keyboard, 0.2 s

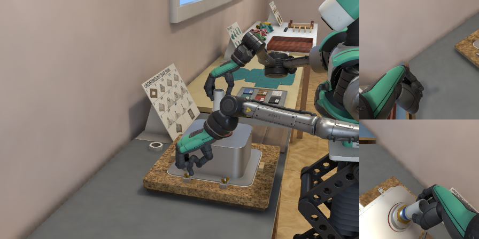R 140 442 1377, -2 100 -1, -99 -2 15, 31, tips 15 25 124, 21 70 125, 4 71 125, -12 65 122, -28 67 109. L 31 510 949, -1 100 0, 98 1 -21, 0, tips 22 -44 81, 17 -48 125, 6 -43 75, -10 -40 66, -22 -38 60. Base. Camera 1513, 0 36 93, 100 0 0

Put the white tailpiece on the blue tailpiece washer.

R> a1 f1 x15
